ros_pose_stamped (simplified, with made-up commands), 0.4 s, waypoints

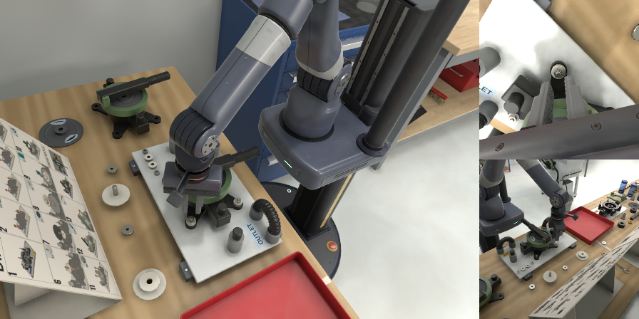R 494 141 70, 0 1 -100, 87 -50 -1, 18. Base. Camera 709 546 740, -42 -53 -74, -86 50 13
pose: {position: {x: 0.4941, y: 0.1413, z: 0.0696}, orientation: {x: -0.866, y: -0.500, z: 0.000, w: 0.004}}
gripper: {position: 0.0177}
base: {forward: 0.0000, left: 0.0000, turn_left: 0.000}

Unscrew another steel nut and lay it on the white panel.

pose: {position: {x: 0.4940, y: 0.1423, z: 0.0284}, orientation: {x: -0.866, y: -0.500, z: -0.001, w: 0.003}}
